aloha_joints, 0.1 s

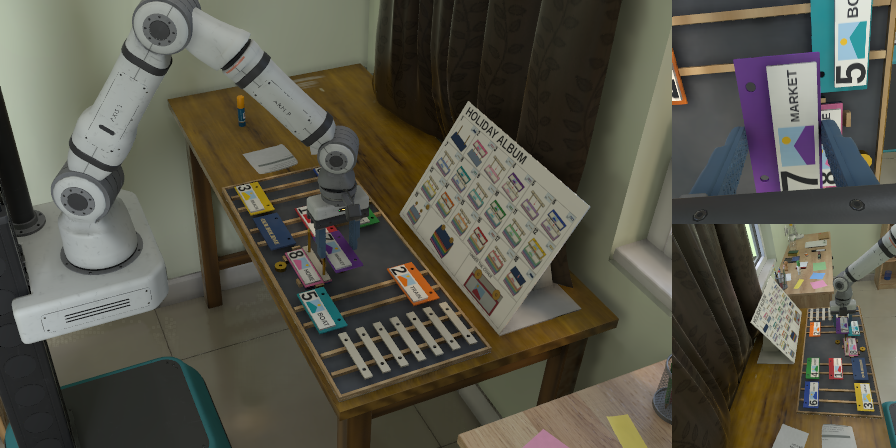R joints 30 24 111 0 45 -119, 482 -241 106, 0 0 -100, -100 1 0, 57. Torso joints 396. Camera -32 -1389 1112, 32 73 -60, 92 -40 1
[0.518, 0.423, 1.937, -0.002, 0.780, -2.082, 0.52, 0.396]

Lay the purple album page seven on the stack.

[0.458, 0.346, 2.081, 0.002, 0.719, -2.025, 0.38, 0.396]
